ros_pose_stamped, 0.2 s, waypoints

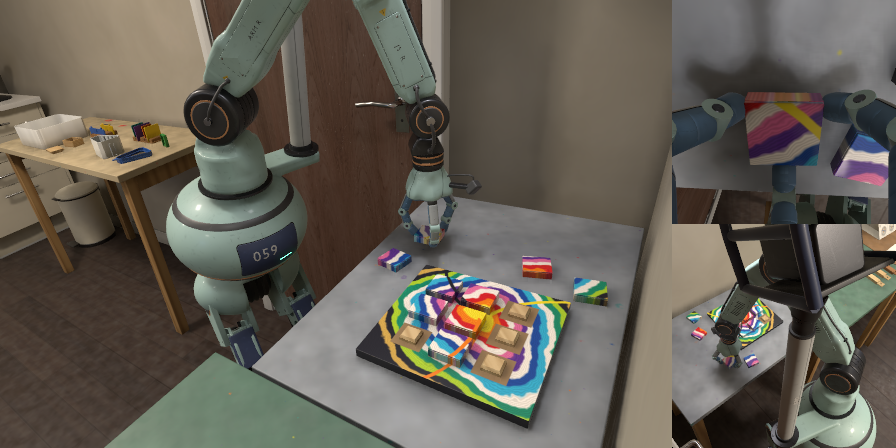R 292 265 43, 1 1 -100, -13 -99 -1, 53, tips 0 -35 146, 30 17 146, -29 17 146. Base. Camera 856 -335 525, -74 48 -48, 59 80 -11
pose: {position: {x: 0.2925, y: 0.2649, z: 0.0428}, orientation: {x: -0.998, y: 0.067, z: -0.004, w: 0.006}}
gripper: {position: 0.0526}
thumb: {thumb_x: 0.0000, thumb_y: -0.0348, thumb_z: 0.1464}
index: {index_x: 0.0302, index_y: 0.0173, index_z: 0.1464}
middle: {middle_x: -0.0288, middle_y: 0.0167, middle_z: 0.1462}
base: {forward: 0.0000, left: 0.0000, turn_left: 0.000}

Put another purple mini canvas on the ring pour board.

pose: {position: {x: 0.3088, y: 0.2601, z: 0.0668}, orientation: {x: -0.997, y: -0.077, z: -0.002, w: 0.002}}
gripper: {position: 0.0380}
thumb: {thumb_x: 0.0000, thumb_y: -0.0302, thumb_z: 0.1454}
index: {index_x: 0.0255, index_y: 0.0128, index_z: 0.1446}
middle: {middle_x: -0.0256, middle_y: 0.0148, middle_z: 0.1453}
base: {forward: 0.0000, left: -0.0002, turn_left: 0.000}
